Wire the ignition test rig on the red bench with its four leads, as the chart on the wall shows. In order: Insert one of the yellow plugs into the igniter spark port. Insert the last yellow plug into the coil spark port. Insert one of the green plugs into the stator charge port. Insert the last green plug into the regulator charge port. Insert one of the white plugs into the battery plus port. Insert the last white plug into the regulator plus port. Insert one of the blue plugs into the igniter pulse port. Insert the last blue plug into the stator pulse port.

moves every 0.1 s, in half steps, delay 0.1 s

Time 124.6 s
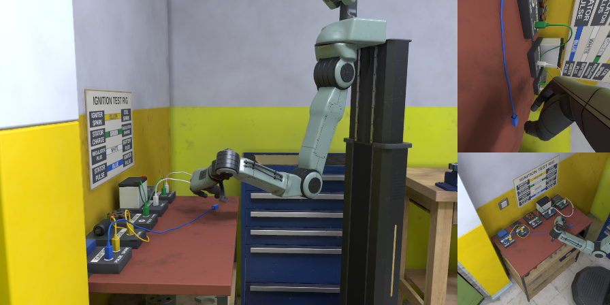C508 R484588592528558576406500535013t519533649i520580650m508552590r487548580e568574583

R509530533502510499500
R504518515
hold
hold
hold
R501514504
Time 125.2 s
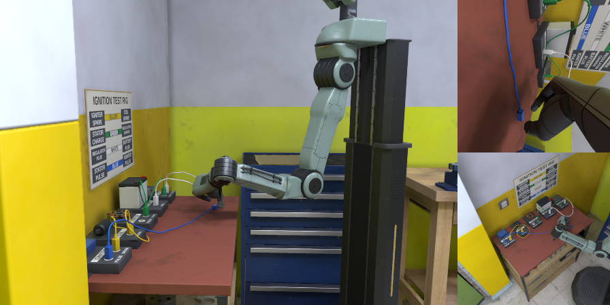C508 R485592596532558575408500539013t519533649i520580650m508552590r487548580e569575584

R505526509500498500500
R505528509
R504524507
R501518504
R500512500
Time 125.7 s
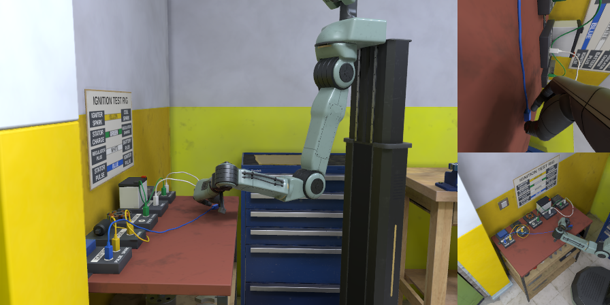C508 R486598598531558576408500538013t519533649i520580650m508552590r487548580e572575586

R500506500
hold
hold
R501500502t500504500i500496500
Rt501506500i501494500
R501500502i501494500
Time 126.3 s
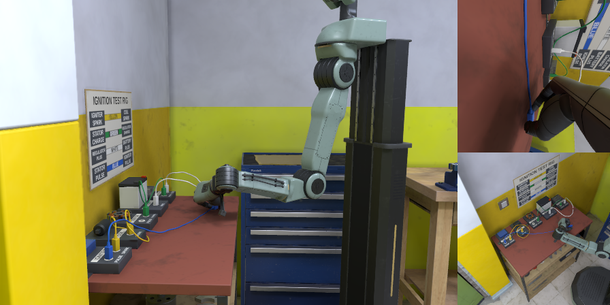C508 R486599598531558576407500538011t519535649i520578650m508552590r487548580e572576586

Rt500505500i501493500
Rt500505500i501493500
Rt500505500i501493500
Rt500501500i501495499
Rt501508497i502488496m500500498r500500499
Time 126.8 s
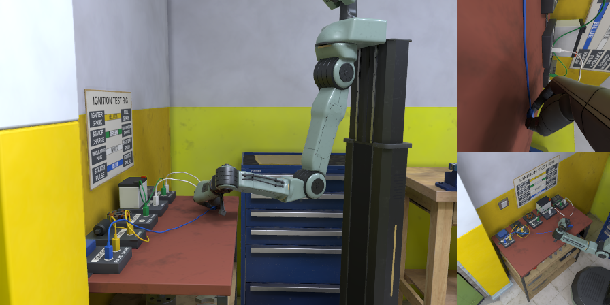C508 R486599598531558576407500538002t520541649i521572652m508552590r487548580e572576586

Rt501517494i503480493m500499496r500500496
R502500499t502524491i504476490
R502490499500500500500m500500496r500500496
R499476498499500502500t503521493i504479492m500500496r500500497
R495462495496504507500t502513496i502486496m500500496r500500497
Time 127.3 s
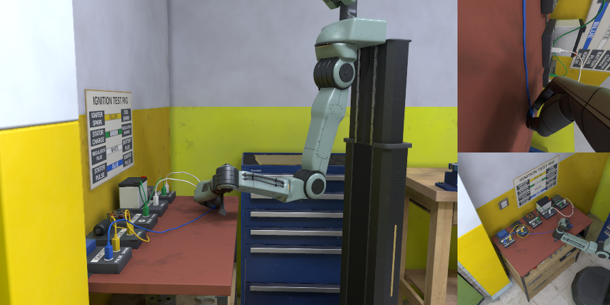C508 R486597598531558576407500538000t519542649i521570650m508552585r487548575e572576586

R490454492491508513500t503511497i502489497m500500496r500500497
R482450486486512518500m500500496r500501497
R476450480484516523500m500500496r500501497
R472454472482516526500m500500497r500501497
R469462469480516526500
